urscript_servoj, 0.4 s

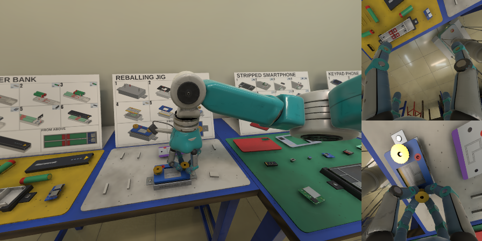R joints 36 33 -47 111 51 -105 151, 374 -169 47, 0 0 -100, 6 -100 0, 19, tips 0 -16 122, 17 0 123, 0 16 123, -15 0 123. L joints 76 71 -60 116 -81 95 -28, 405 273 269, 0 0 -100, 0 -100 0, 126, tips 0 73 123, 73 0 123, 0 -73 123, -73 0 123. Torso joints 493. Base. Camera 158 -42 314, 79 -41 -45, -46 -89 0
servoj([0.6348, 0.5824, -0.8147, 1.9430, 0.8888, -1.8290, 2.6322]) # right
rq_move(217) # right
set_thumb([0.000, -0.016, 0.122]) # right
set_index([0.017, 0.000, 0.123]) # right
set_middle([0.000, 0.016, 0.123]) # right
set_ring([-0.015, 0.000, 0.123]) # right
servoj([1.3302, 1.2362, -1.0525, 2.0296, -1.4211, 1.6532, -0.4808]) # left
rq_move(0) # left
set_thumb([0.000, 0.073, 0.123]) # left
set_index([0.073, 0.000, 0.123]) # left
set_middle([0.000, -0.073, 0.123]) # left
set_ring([-0.073, 0.000, 0.123]) # left
set_torso([0.493])
set_base([0.000, 0.000, 0.0000])

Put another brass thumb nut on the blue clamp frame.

servoj([0.6430, 0.5845, -0.8229, 1.9357, 0.8946, -1.8303, 2.6049]) # right
rq_move(219) # right
set_thumb([0.000, -0.016, 0.123]) # right
set_middle([0.000, 0.017, 0.123]) # right
